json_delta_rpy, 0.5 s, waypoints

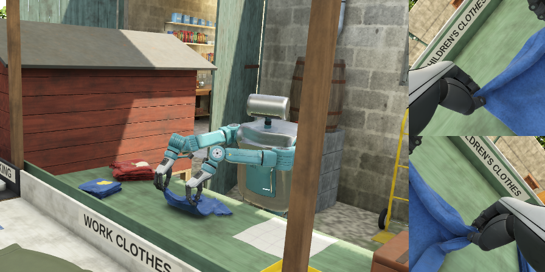R 715 -119 87, -7 -1 -100, 99 10 -7, 0, tips 17 42 123, 22 56 125, 4 54 124. L 717 91 87, -7 1 -100, -99 15 7, 0, tips 16 -42 122, 19 -57 125, 4 -54 124. Base. Camera 1865 1278 718, -69 -69 -20, -72 69 6

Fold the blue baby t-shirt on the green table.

{"right": {"position": {"x": -49.5, "y": 1.0, "z": 84.3}, "rotation": {"roll": 0.8, "pitch": -3.9, "yaw": 2.4}, "thumb": {"thumb_x": 0.9, "thumb_y": 22.0, "thumb_z": -10.0}, "index": {"index_x": -2.0, "index_y": -17.8, "index_z": -7.9}, "middle": {"middle_x": 0.1, "middle_y": -5.9, "middle_z": -3.2}}, "left": {"position": {"x": -49.1, "y": 2.2, "z": 85.3}, "rotation": {"roll": -0.6, "pitch": -4.0, "yaw": -1.1}, "grip": 0.01, "thumb": {"thumb_x": 2.0, "thumb_y": -21.6, "thumb_z": -10.0}, "index": {"index_x": 0.6, "index_y": 17.6, "index_z": -7.2}, "middle": {"middle_x": 0.3, "middle_y": 6.7, "middle_z": -3.2}}, "base": {"forward": 0.1, "left": 0.0, "turn_left": 0.0}}
